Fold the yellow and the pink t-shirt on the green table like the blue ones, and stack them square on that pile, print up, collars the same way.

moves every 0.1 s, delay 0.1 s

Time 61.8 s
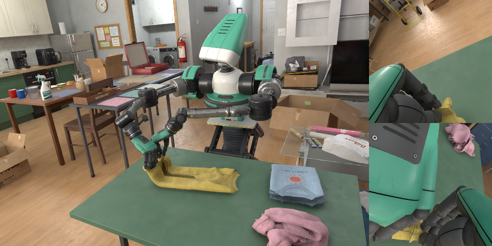C520 R454634496499600501583502444000t516536625i522551626m504550626r487547622l472549610e445585589 L462634522493600501598508482001t514465626i521450625m504448626r488453622l473451609e573586512

R518480495 L518481495500499503500
R523479494501500501500 L522479494501500504500e526491490
R524478494501500501500 L524479493501500504500
R524481494501500502500 L525482493501500504500
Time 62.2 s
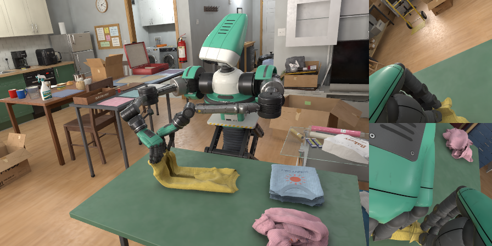C520 R463626494497600503583504444000t516536625i522551626m504550626r487547622l472549610e446581586 L470625520487599502598513483001t514465626i521450625m504448626r488453622l473451609e584583508

R526484493e507488491 L526485493501500504500
R528487493501501501500 L528487493501500504500
R529487492501501502500 L529488493501500505500
R530490492501501502500 L531490492501500505500
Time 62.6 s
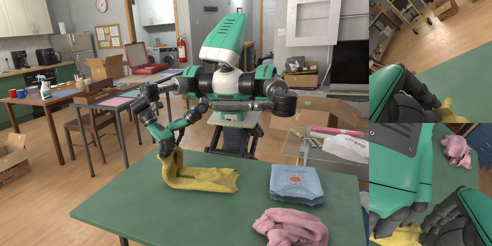C520 R474620491494600504582507444000t516536625i522551626m504550626r487547622l472549610e449577582 L482619517480598503597520483000t515465626i521450625m504448626r488453622l473451609e598583506

R531491492501501502500 L531492491501500505500
R531493492501501502500 L531493492502501505500
R531496492501500502500 L531497492502501505500
R530500492502500502500e516493486 L531500492501500505500e537505507
